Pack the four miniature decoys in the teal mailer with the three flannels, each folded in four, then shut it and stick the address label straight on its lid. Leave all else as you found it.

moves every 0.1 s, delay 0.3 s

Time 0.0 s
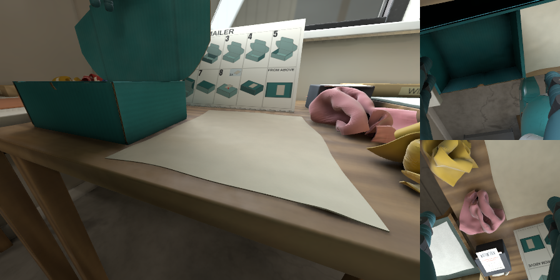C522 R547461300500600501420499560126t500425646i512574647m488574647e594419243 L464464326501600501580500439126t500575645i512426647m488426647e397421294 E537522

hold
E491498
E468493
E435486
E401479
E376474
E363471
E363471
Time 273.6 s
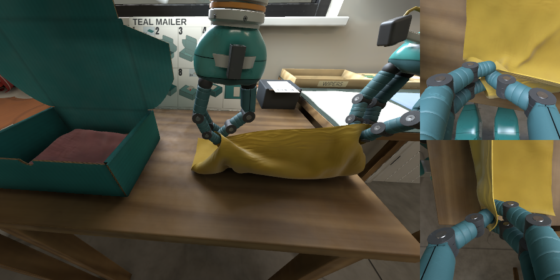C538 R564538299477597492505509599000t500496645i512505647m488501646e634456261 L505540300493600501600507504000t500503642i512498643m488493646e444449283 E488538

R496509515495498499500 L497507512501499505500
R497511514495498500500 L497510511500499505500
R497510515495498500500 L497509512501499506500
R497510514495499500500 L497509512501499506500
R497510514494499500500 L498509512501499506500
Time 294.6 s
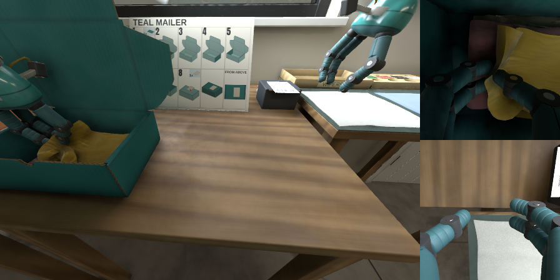C538 R574529337479598500501500600046t500468646i512531646m488531647e627465274 L420551311502598517600500492003t500512644i512492646m488492646e379457249 E488538

L499493499500500504500i500501500m500501500e503492503
L497493499500500506500
L494493499501500508500
L491492500501500509500t500501500i500499500m500499500
L490492499501500508500i500499500
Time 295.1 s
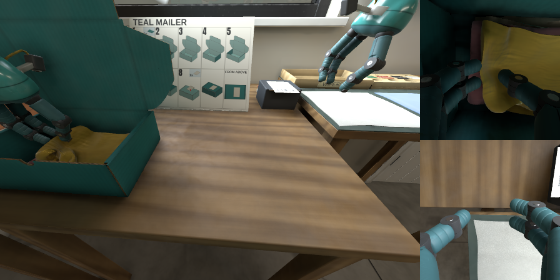C538 R574529337479598500501500600046t500468646i512531646m488531647e627465275 L420548311498598517600503492019t500518646i512482647m488482647e379454249 E488538

L490492499500500506500
L493491498
L497488498500500499500t500503500i500497500m500497500
L499487497500500498500
L500487497500500497500
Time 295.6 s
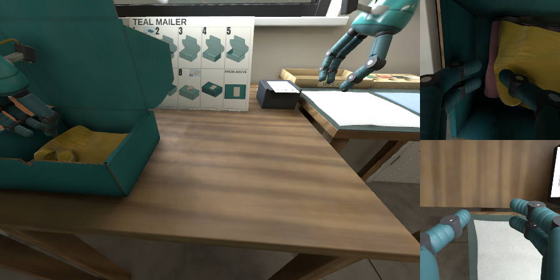C538 R574529337479598500501500600046t500468646i512531646m488531647e627465275 L415544310485597519598516492020t500519646i512482647m488482647e380451250 E488538

L502487498500500497500
L504487498499500497500
L505488497499500497500
L505488497500500496500
L505489497500500496500
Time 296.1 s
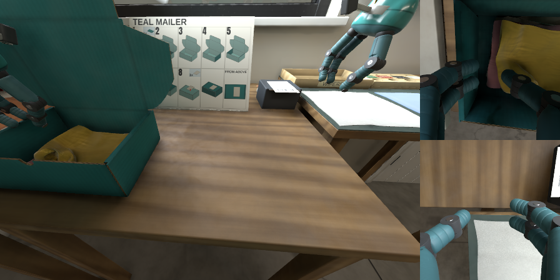C538 R574529337479598500501500600046t500468646i512531646m488531647e627465275 L415537309490598519599512492026t500522646i512479647m488479647e378448246 E488538

L504490497500500497500
L503493498
L502495499500500499500
hold
L501499500
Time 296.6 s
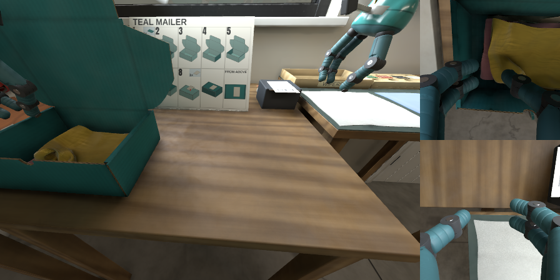C538 R574529337479598500501500600046t500468646i512531646m488531647e627465275 L417531307495598518599506492026t500522646i512479647m488479647e377446242 E488538

hold
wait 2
R501500499 B500500501
R502500497500501500500 B501499503
R504500496 B502499505
R505500495500501500500 B502498506
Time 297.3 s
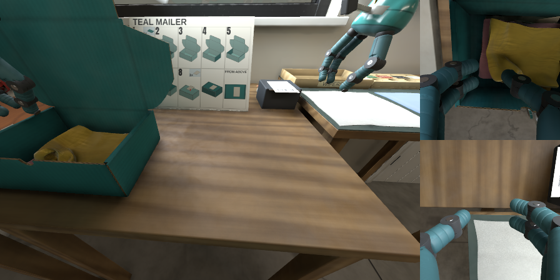C538 R574529337479598500501500600046t500468646i512531646m488531647e627465274 L418530307496598518600506492026t500522646i512479647m488479647e377445242 E488538

R506500493499502500500 B503498508
R508500490 B504497510
R509501489500502500500 B504497511
R509500488500503500500 B504497512
R510500486500503500500 B505497514
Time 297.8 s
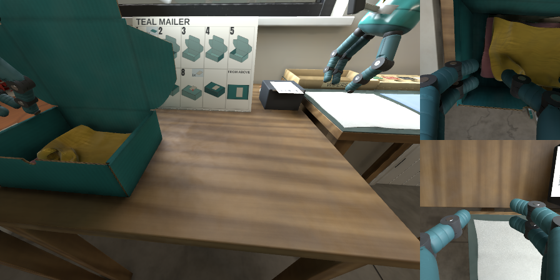C538 R576528335479598501503500600046t500468646i512531646m488531647e628463273 L418530307496598518600506492026t500522646i512479647m488479647e377445242 E488538

R510500485500503500500 B506496516
R511501486500503500500 B506495516
R512500485500504500500 B506495517
R512500483500504500500 B506496517
R511500482500504500500 B507496517
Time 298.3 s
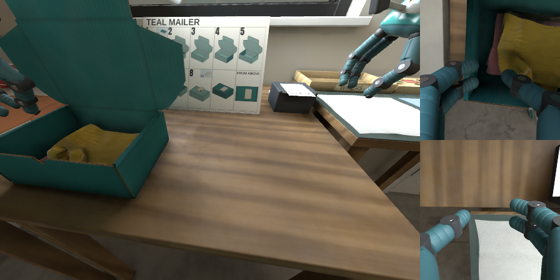C538 R581525330479598502507500600046t500468646i512531646m488531647e632454267 L417526307496598518600506493026t500522646i512479647m488479647e377442241 E488538

R511500483499503500500 B507495517
R512500483499503500500 B506495518
R511501483500503500500 B506496517
R510500483500504500500 B506496516
R509499484500504500500 B506496516
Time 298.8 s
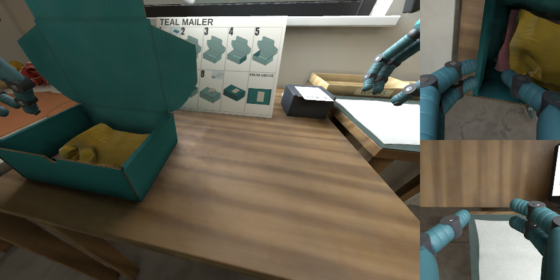C538 R588523321480598503514500599046t500468646i512531646m488531647e634442258 L418525308496598518600506492026t500522646i512479647m488479647e377440242 E488538

R509500485500503501500 B505496516
R508500486500502501500 B505496514
R507500486500502500500 B505496513
R506500488499502500500 B504497511
R505500491499502500500 B504498510
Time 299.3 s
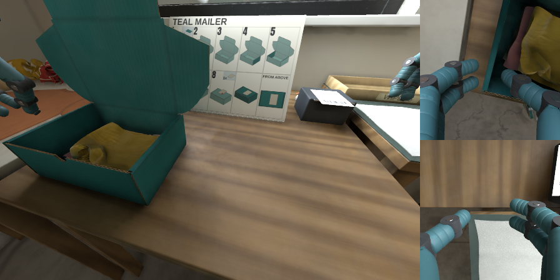C537 R592523314480598505520500598046t500468646i512531646m488531647e632431251 L416524309496598518600506492026t500522646i512479647m488479647e375439244 E488538

R504500492500502500500 B503498508
R503500493 B502498506
R503500495500501500500 B501499504
hold
R500500499
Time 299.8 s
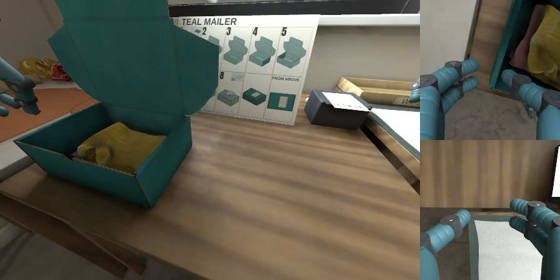C537 R596525307480598505524500597046t500468646i512531646m488531647e631427246 L418527309496598518600506492026t500522646i512479647m488479647e377442244 E488538

hold
hold
hold
hold
hold
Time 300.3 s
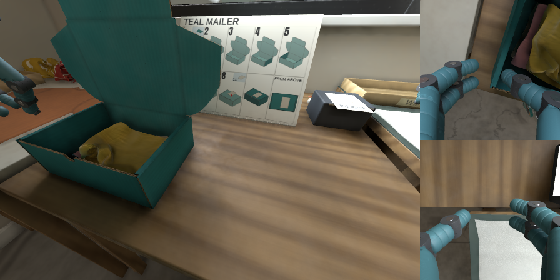C537 R597525305480598505525500597046t500468646i512531646m488531647e631426244 L418527309496598518599506492026t500522646i512479647m488479647e377442244 E488538

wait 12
R501500509500499498500t500503500i500498500m500498500
R503499520501497496500t500505500i500495500m500495500
R505499531502496494500t500505500
R505499537502495492500t500504500i500496500m500496500
R505499540502495492500t500506498i500497499m500496499
R506498541502494492500t500501500i500499500m500499500
R506498540503494492500
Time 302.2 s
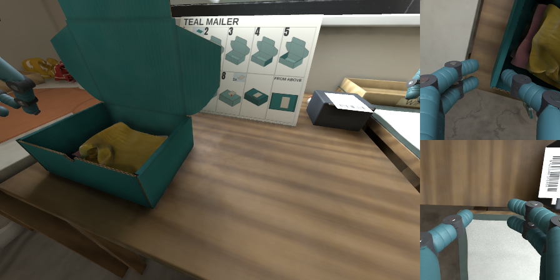C537 R598525313484599506522498598039t500472646i512528646m488527646e632432249 L418527309496598518599506492026t500522646i512479647m488479647e377442244 E488538

R505499541503495492500t500500501i500498501m500498501
R504500541502496493500t500503500i500498500m500498500
R504501541502496494500t500502500m500498500
R504502540503496496500t500505499i500496499m500496499
R504502540503496497500t500499500i500499500m500499500
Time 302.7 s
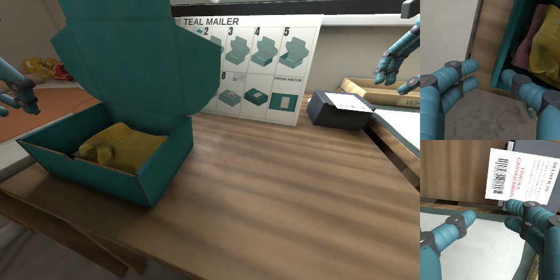C537 R601524334498600508511492599034t500474645i512525646m488525646e633451263 L418527309496598518599506492026t500522646i512479647m488479647e377442244 E488538

R503502541502497498500t500499500
R503502541502497499500m500501500
R503503542502497499500
R503504541502497499500m500501500e471508529
R501508540502498499500
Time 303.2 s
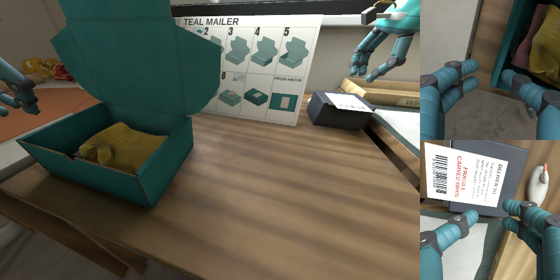C537 R604525356504599511504488599029t500477645i512523646m488522646e625465279 L418526309496598518599506492026t500522646i512479647m488479647e377442244 E488538

R499512538502498499500
R494519530502499499500
R492522522
R493519515
R495513510
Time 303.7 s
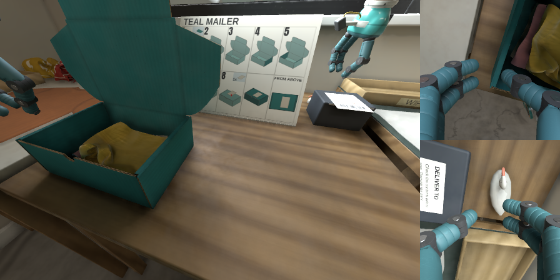C537 R605529377504599513499487599030t500476645i512523646m488523646e607471295 L418526309496598518599506492026t500522646i512479647m488479647e377442244 E488538

R498507505
hold
hold
hold
R500503500t500502500i500499500m500499500
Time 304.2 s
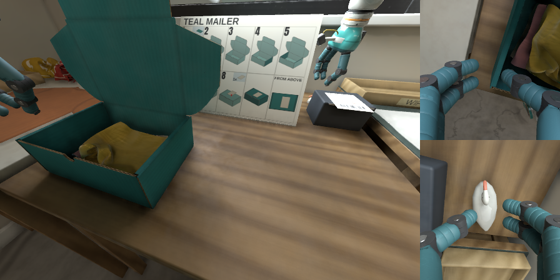C537 R601537385505599515499486599030t500476645i512523646m488523646e595475302 L418526309496598518599506492026t500522646i512479647m488479647e377442244 E488538

R499508500500501500500t500505499i500496499m500496499
R499512500500502500500t500501500i500499500m500499500
R499514501500502500500
R499515501500502500500
R499516501
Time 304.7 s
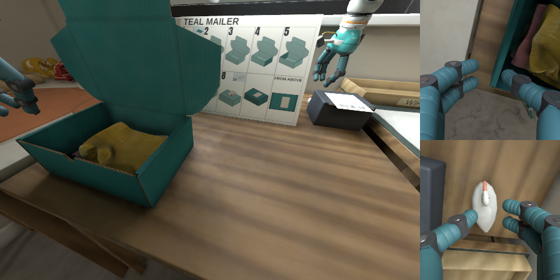C537 R601539385505599515499485599027t500478645i512522646m488522646e595475302 L418526309496598518599506492026t500522646i512479647m488479647e377442244 E488538

R500514500
R499513500
R500509500
R500507500
hold
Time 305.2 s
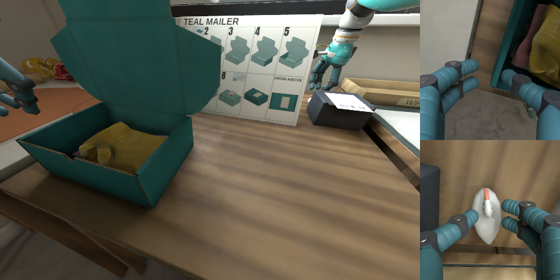C537 R601547385505599514502485599027t500478645i512521646m488521646e591479303 L418526309496598518599506492026t500522646i512479647m488479647e377442244 E488538

hold
hold
hold
Rt500503500i500497500m500497500
Rt500504500i500496500m500496500
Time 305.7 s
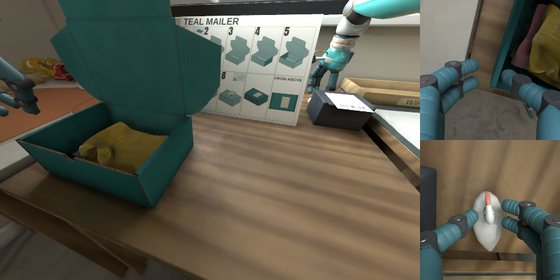C537 R601550385505599515502485599027t500478645i512521646m488521646e590480303 L418526309496598518599506492026t500522646i512479647m488479647e377442244 E488538

Rt500504500
Rt500504500i500496500m500496500
Rt500504500i500496500m500496500
Rt500504500i500496500m500496500
Rt500504500i500496500m500496500
Rt500504500i500496500m500496500
Rt500504500i500496500m500496500
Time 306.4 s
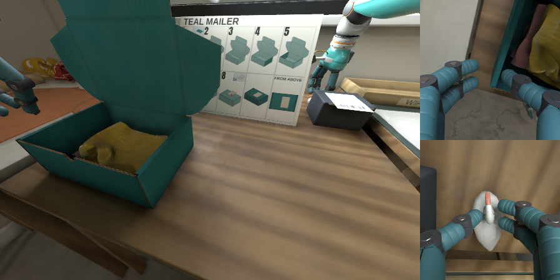C537 R601550385505599515502485599017t500483645i512516646m488516646e590480303 L418526309496598518599506492026t500522646i512479647m488479647e377442244 E488538

Rt500504500i500496500m500496500
Rt500504500i500496500m500496500
Rt500499500i500496500m500501500
Rt500502499i500499499m500498499
Rt500506497i500496498m500495498
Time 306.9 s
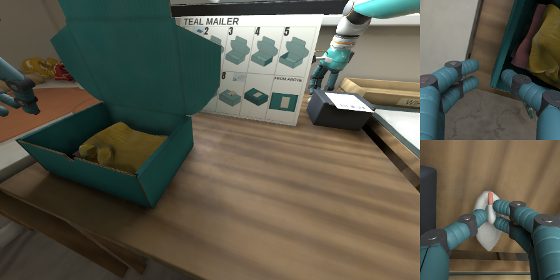C537 R601550385505599515502485599006t500488645i512511646m488511646e590480303 L418526309496598518599506492026t500522646i512479647m488479647e377442244 E488538

Rt500511495i500494497m500492497
hold
hold
Ri500494498m500492497
Rt500506497i500496498m500493497
Rt500505498i500497499m500494498
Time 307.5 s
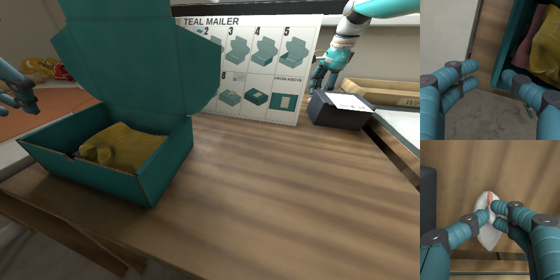C537 R601550385505599515502485599002t500491644i512509646m488510646e590480303 L418526309496598518599506492026t500522646i512479647m488479647e377442244 E488538

hold
R500500500
R500495500
R501489499
R501482499i500497499
R501478498t500501500i500499500m500499500
R501476498t500502500i500498500m500499500
R503476497t500499503i500499502m500499502
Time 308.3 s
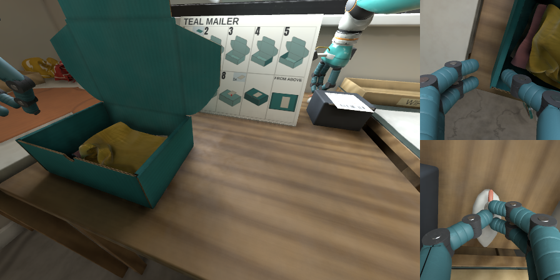C537 R601546385505599515502485599000t500495643i512506645m488506645e592479303 L418526309496598518599506492026t500522646i512479647m488479647e377442244 E488538

R503476497t500500502i500498501
R503476498t500499500i500499500m500499500
R502478498t500506497i500494497m500494497
R502483498t500510495i500492496m500492496
Rt500509496i500493497m500493497
